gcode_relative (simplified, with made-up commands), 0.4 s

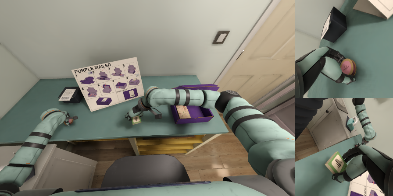R 356 51 129, 20 5 -98, -25 97 0, 44, tips 13 8 105, 17 64 105, 3 64 105. L 415 510 14, -10 18 -98, -87 -49 0, 45, tips 13 -8 105, 17 -67 106, 4 -65 105. Base. Head -3 49. Camera 89 -2 623, 63 -3 -77, -5 -100 0

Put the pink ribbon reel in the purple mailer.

T1 G91 G1 X0.0 Y0.0 Z0.0 A0.0 B0.0 C0.0 S29.0
T2 G91 G1 X0.0 Y0.0 Z0.0 A0.0 B0.0 C0.0 S33.0
T2 M100 (thumb) 0.9 -11.7 -1.0
T2 M100 (index) 0.3 3.9 -0.9
T2 M100 (middle) 0.0 5.4 -0.9
